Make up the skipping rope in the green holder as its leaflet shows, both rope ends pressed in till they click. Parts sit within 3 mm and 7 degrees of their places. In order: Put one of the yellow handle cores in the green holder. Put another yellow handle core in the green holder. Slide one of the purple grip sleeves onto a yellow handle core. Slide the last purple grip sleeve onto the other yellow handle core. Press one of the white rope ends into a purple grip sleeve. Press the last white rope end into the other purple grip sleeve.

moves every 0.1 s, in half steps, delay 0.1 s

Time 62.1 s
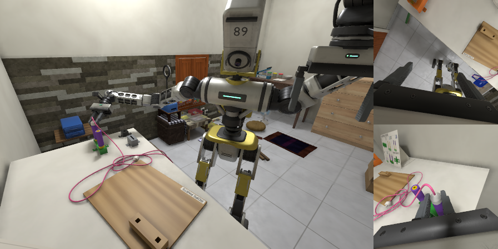C526 R377599450487544411401500515025e456583505 L576534333500600500409500542110e635498368

R500502500e501504497
R500498500
hold
R500498500
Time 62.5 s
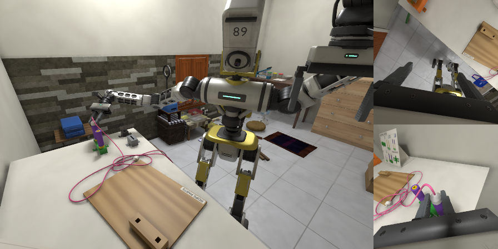C526 R377599451487545412401501515025e456583504 L575534333500600500409500542110e635498368

hold
hold
R500500500500500500510
R500500500500500500509
hold
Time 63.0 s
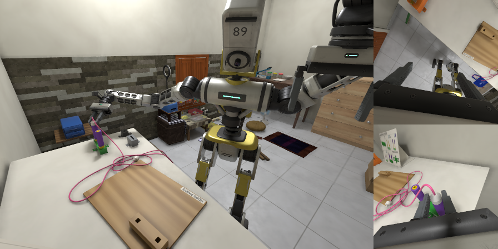C526 R377599451487545412401501515035e456583504 L575534333500600500409500542110e635498368

R500500500
R501498504
R502490518
R508482535
R519466551504500499500
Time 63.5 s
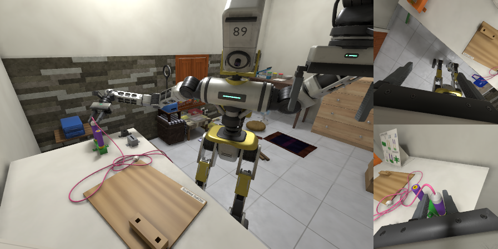C526 R377598452487545412401501515034e456583505 L575534333500600500409500542110e635498368

R535456554509500497500
R559454525523498492500e529486537
R578460487536496488503e526482533
R587468462544496485500e516474528
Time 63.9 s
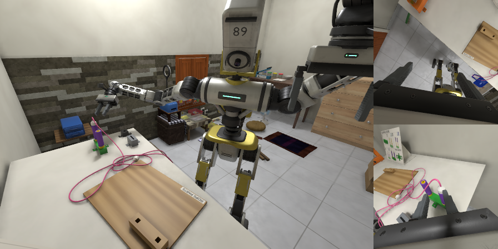C526 R383591461488550414401502515034e461580512 L575534333500600500409500542110e635498368

R589480451547496484500e504466520
R586496443545496485500e491462510
R580508437544496485500e478460499
R574522431542496486500e465462484
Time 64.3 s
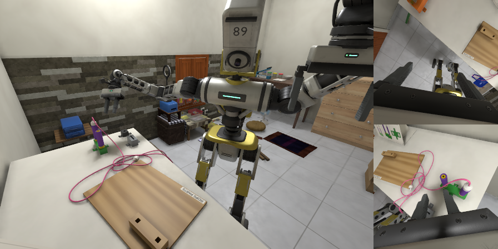C526 R404585451498579438401508514037e462573516 L575534333500600500409500542110e635498368

R569532428540496487503
R562540428536498488500
R561544429536498488500
R557548430536496488500
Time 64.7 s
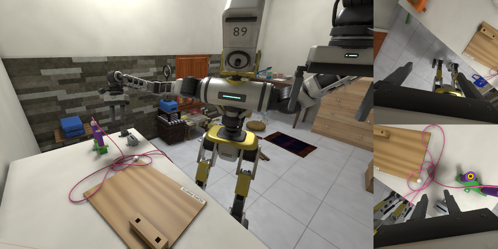C526 R419591436507593465402513515040e454564512 L575534333500600500409500542110e635498368

R555552433538496487503
R550558437542498486500
R544564443544498485500
R538568449540498487500
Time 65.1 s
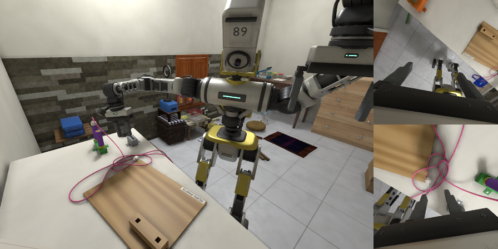C526 R431603422517598494403518518043e440553495 L575534333500600500409500542110e635498368

R532568458532498489500
R523554475521498493500e486488427
R514536491509498497500
R506516498
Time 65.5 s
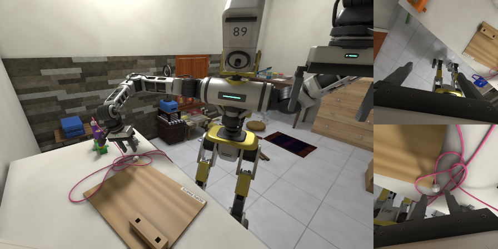C526 R438617413525595519405521521043e433548472 L575534333500600500409500542110e635498368

hold
hold
hold
hold
R499506503499506498497
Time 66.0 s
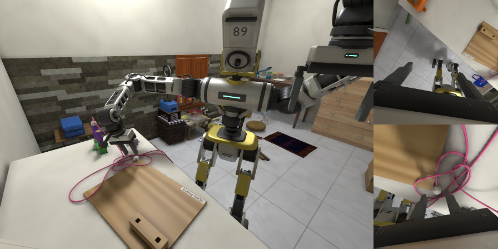C526 R439619413525595520405521521043e433548471 L575534333500600500409500542110e635498368

R499512504501510497491
R502518506504514499500
R504522507504516499500
R508532510502512499500
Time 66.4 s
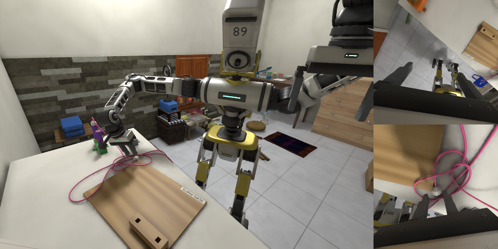C526 R439621414528594519406522528034e433549472 L575534333500600500409500542110e635498368

R510540511
R509536508
R508528504
R505516503
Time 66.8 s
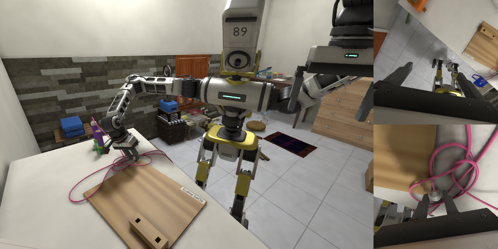C526 R440628416529594518408522533034e433550472 L575534333500600500409500542110e635498368

hold
hold
R500500500500500500466
hold
